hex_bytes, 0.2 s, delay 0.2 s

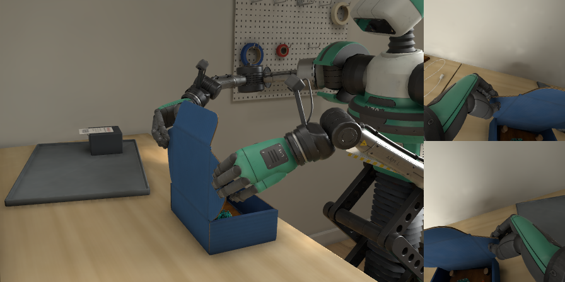R -101 254 965, 6 60 -80, -100 0 -8, 0, tips 15 37 124, 21 50 125, 4 53 125, -12 56 121, -27 49 109. L 20 252 695, -57 59 57, 70 0 71, 0, tips 15 -37 124, 21 -50 125, 4 -54 125, -13 -57 122, -28 -50 110. Base. Camera 430, 0 26 97, 100 -1 0

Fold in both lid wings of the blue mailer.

8007B37F06997FF902FFF8008008008008008008008008008008008008008008007FA8538029627FF705FFF800800800800800800800800800800800800800800800800800800
